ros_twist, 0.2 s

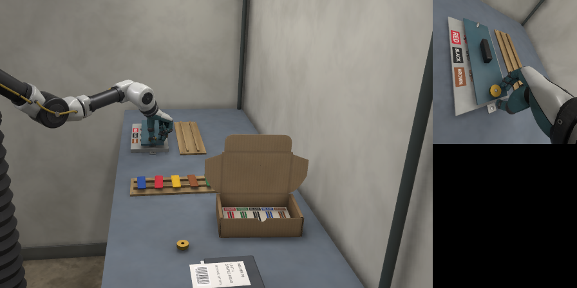R 664 -188 49, 0 0 -100, 98 19 0, 31, tips 15 24 125, 24 70 126, 6 70 125, -10 40 66, -22 39 60. Base. Camera -321 -1393 652, 68 63 -37, 69 -73 3

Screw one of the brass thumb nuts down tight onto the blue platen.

twist: {linear: {x: -0.033, y: 0.172, z: -0.002}, angular: {x: -0.01, y: 0.01, z: 0.02}}
gripper: {position: 0.031}
thumb: {thumb_x: 0.000, thumb_y: 0.000, thumb_z: 0.000}
index: {index_x: 0.000, index_y: 0.000, index_z: 0.000}
middle: {middle_x: 0.002, middle_y: 0.005, middle_z: 0.000}
ring: {ring_x: 0.000, ring_y: 0.000, ring_z: 0.000}
little: {little_x: 0.000, little_y: 0.000, little_z: 0.000}
cmd_vel: {linear: {x: -0.001, y: -0.002}, angular: {z: -0.01}}
